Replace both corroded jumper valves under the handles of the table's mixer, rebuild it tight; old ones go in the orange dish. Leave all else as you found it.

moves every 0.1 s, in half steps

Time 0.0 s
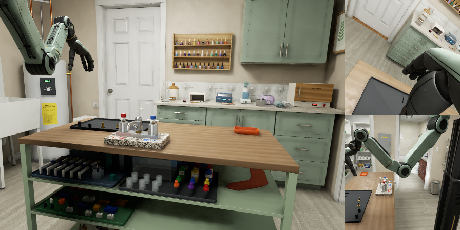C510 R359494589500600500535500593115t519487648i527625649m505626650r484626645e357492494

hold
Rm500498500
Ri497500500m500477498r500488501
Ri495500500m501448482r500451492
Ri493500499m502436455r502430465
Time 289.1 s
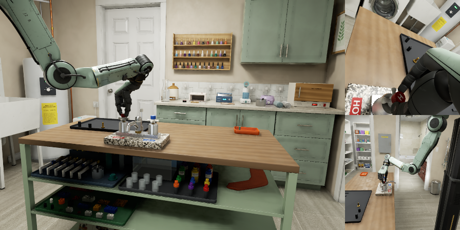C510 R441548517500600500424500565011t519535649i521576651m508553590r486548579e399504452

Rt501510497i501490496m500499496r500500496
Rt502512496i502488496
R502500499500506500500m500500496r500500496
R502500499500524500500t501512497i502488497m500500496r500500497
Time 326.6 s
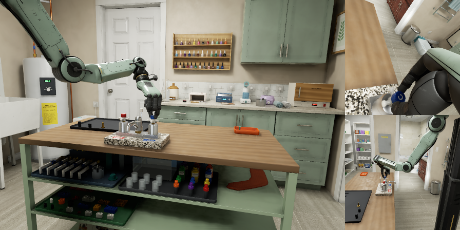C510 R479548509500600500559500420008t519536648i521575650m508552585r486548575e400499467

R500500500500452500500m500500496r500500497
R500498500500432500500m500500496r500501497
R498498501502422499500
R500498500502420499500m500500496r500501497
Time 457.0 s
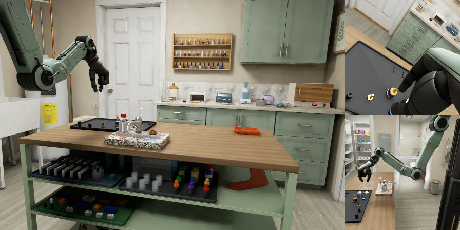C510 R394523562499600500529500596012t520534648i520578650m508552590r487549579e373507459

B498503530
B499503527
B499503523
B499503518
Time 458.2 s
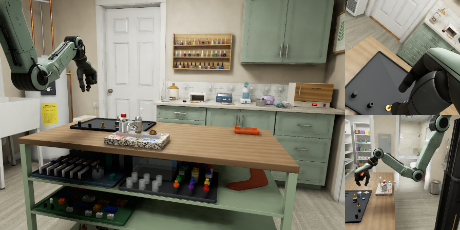C510 R377523565499600500519500598012t520534648i520578650m508552590r487549579e367507460

R517534513
R527552519502502499500
R534566524
R538576527500502500500
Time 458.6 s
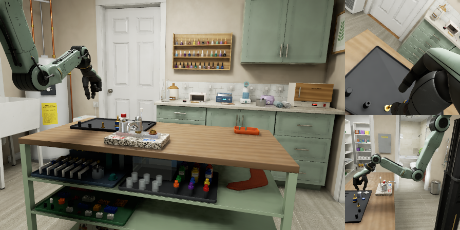C510 R383535570500600500519500598012t520534648i520578650m508552590r487549579e368507460

R541582527
R541586527502502499500
R538584527
R534580524502502499500
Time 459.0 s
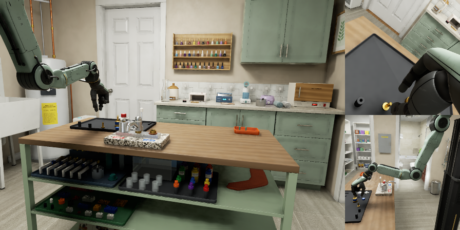C510 R392554576499600499520501598012t520534648i520578650m508552590r487549579e371506462

R528574521502502499500
R520560514502502499500
R509544508
R504522502
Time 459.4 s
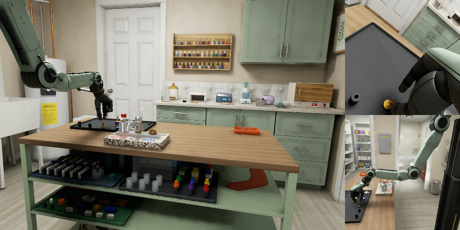C510 R395566578500600499521501598012t520534648i520578650m508552590r487549579e373504465

R500506500
hold
hold
hold
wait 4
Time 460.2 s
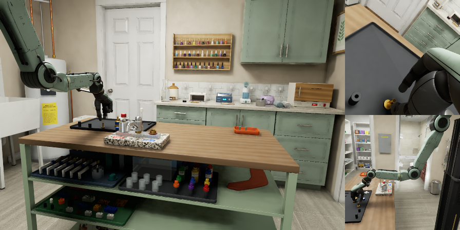C510 R395566579500600500521500598012t520534648i520578650m508552590r487549579e372505465

R500518500
R501534502
R501534502
R501524502
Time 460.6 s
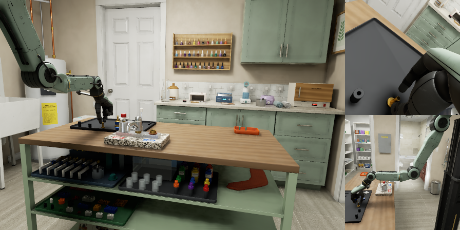C510 R395571579500600500521501598012t520534648i520578650m508552590r487549579e373504466

R500514500
hold
hold
Rt500501500i500498500
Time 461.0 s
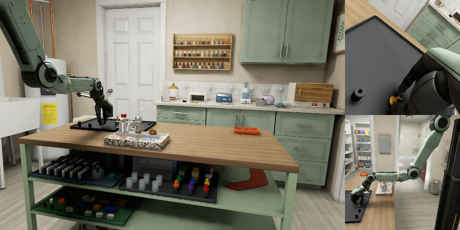C510 R395573579500600500521500598012t520534648i520578650m508552590r487549579e373504466

Rt500504500i501495500
hold
Rt500504500i501495500
Rt499503500i500495500
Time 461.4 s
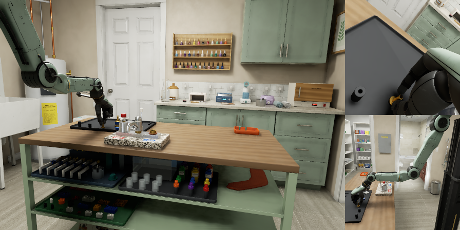C510 R395573579500600500521500598004t520539648i521573650m508552590r487549579e373504466

Rt499503500i500495500
Rt500503500i501495500
Rt500504500i500495500
Rt500504500i500495500
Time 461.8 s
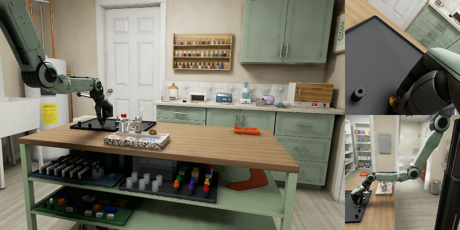C510 R395573579500600500521500598000t519542649i522567651m508552590r487549579e373504466

Rt501500500i500498499
Rt501504499i501495498m500500498r500500499
Rt501508497i502492496m500499496r500500496
R500496500t501510497i502491497
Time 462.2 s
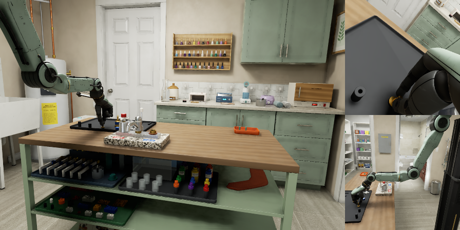C510 R395573579500600500521500598000t520543648i522566650m508552587r487549577e373504466

R500480500m500500496r500500496
R500466500i501491497m500500496r500500497
R500474500i501490497m500500496r500500497
Rt501506498i501494498m500500496r500501497
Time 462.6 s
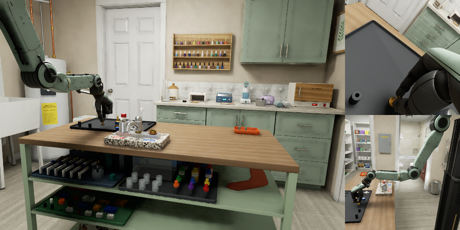C510 R395568579500600500521500598000t519543648i522566650m508551582r487549573e373504465

Rt500503499i500496499m500500496r500501497
R500500500m500501498r500501498
R501496497t501504499
R514486488r500500501
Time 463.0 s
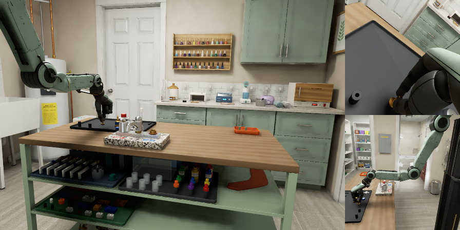C510 R396568579500600500521500598000t519542648i522566650m508552579r487550570e373504465

R531472473
R548458459502500499500
R561446449m500500501
R569442443t501506499i501494498m500501500
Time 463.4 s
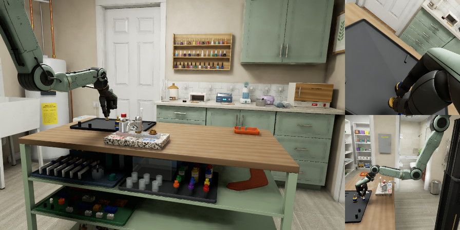C510 R407558569500600501521499598000t519542648i522566650m508552580r487550571e374507458

R572440441i501493498m500501499r500501499
R574444440t501508498i501492497m500501497r500501498
R576444439t501509497r500501497
R575446437t501510497i501491497m500500498
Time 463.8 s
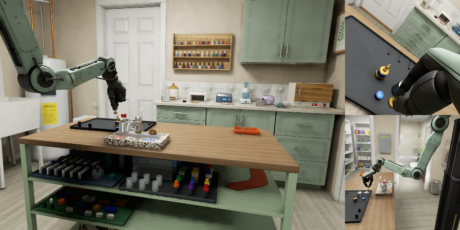C510 R423545556500600501521499598000t519543648i522566650m508554577r487551569e378508453

R576448436m500500498
R578450435i502490497r500501499
R579452437
R581456436
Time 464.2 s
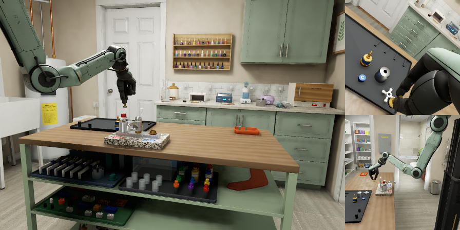C510 R440534541500600501521499598000t519543648i522566650m508554576r487552568e383508450

R582460433
R583466432
R583472432
R584484429t502507498i501492497
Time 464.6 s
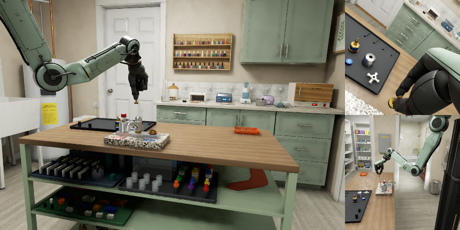C510 R455528528500600501521499598000t519543648i523566650m508554576r487552568e392506449

R584496429t502509498i501491497
R580520434t502509497
R574544440
R557572454
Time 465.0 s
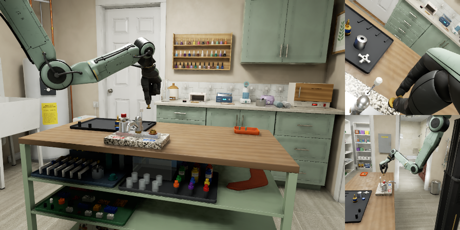C510 R473532514499600501521499598000t519543648i522566650m508554576r487552568e400504445

R540590468499502498500
R519592485
R506582494
R499560498
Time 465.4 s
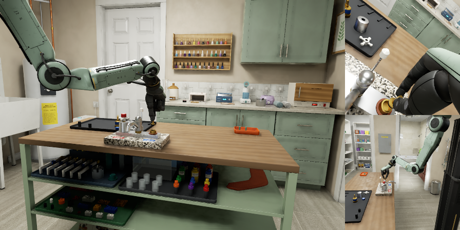C510 R479553509499600500522500598000t519543648i522566650m508554576r487552568e400504443

R498540501
R498518501
R500504500t502506499i501494498
R500500500t502503500i500496499m500500501r500499501
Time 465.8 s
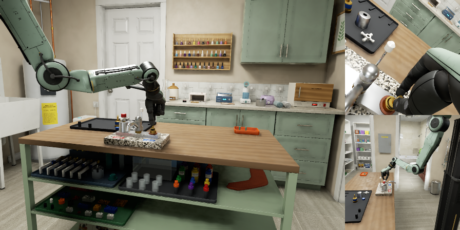C510 R478556509500600500522500598000t519543648i522566650m508554576r487552568e399505442

Rt502503499m500500503r500499502
Rm500499504r500498503
R501500502
hold
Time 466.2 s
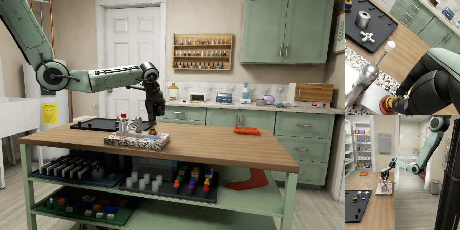C510 R479557509500600500522500598000t520542648i522566651m508553580r487550571e399505442

R501504502
R501508502
R500510500
R500508500t500505499i501496498
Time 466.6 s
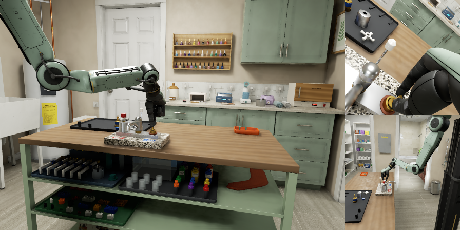C510 R479558509500600500522500598000t520542648i522566651m508553580r487550571e399505443

R499510498i501495498
R497512499t500505499i501494498
R499514498t500506499i501493498m500501499r500501499
R500512500t500507498i501492497m500501498r500501498
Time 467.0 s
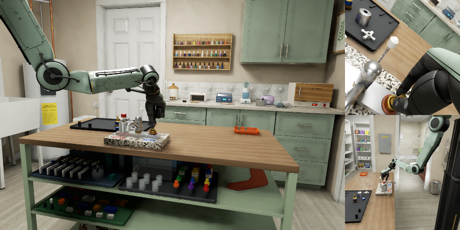C510 R479560509500600500522500598000t520544648i522566650m508553579r487551570e399505442

R500512500t501507498i502490497m500501497
R499512498t501508497i502490496r500501498
R501510497t500507498m500500498
R502502499t500505499i500494498
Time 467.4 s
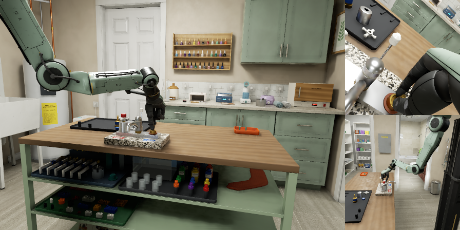C510 R479562509500600500522500598000t520543648i523565650m508554577r487552568e399505442

Rt500503499i500497499m500500501r500500501
Rm500499502r500499502
Ri500497499
Rt500501500i500499500m500500499r500500499
